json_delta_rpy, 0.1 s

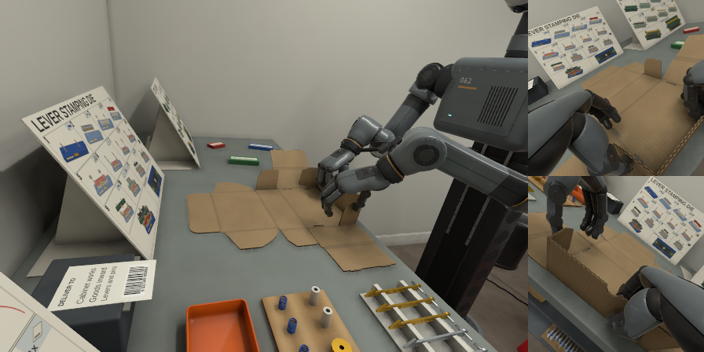R 552 -55 29, 1 9 -100, 100 7 2, 0, tips 17 37 122, 24 51 124, 6 50 123, -13 48 121. L 619 88 68, -11 -29 -95, -94 35 0, 54, tips 16 -10 123, 27 -81 125, 6 -81 124, -16 -81 121. Base. Camera 1037 574 369, -35 -86 -38, -94 33 11

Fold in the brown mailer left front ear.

{"left": {"position": {"x": -1.2, "y": -10.9, "z": 0.2}, "rotation": {"roll": 1.8, "pitch": -0.5, "yaw": 0.1}, "grip": 0.53, "thumb": {"thumb_x": -0.4, "thumb_y": -1.1, "thumb_z": 0.0}}}
